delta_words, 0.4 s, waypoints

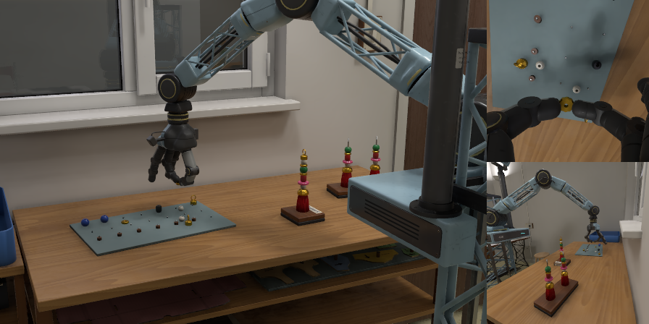R -185 526 1721, -1 100 0, -64 0 77, 13, tips 0 -21 158, 30 100 174, 0 15 160, -30 103 173. Base. Camera 629, 0 26 97, 100 0 0

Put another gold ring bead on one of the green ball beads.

R right 136 up 38 away 57 ccw 7 close 13t500503499i500500500m500495498r500500500 B500500500
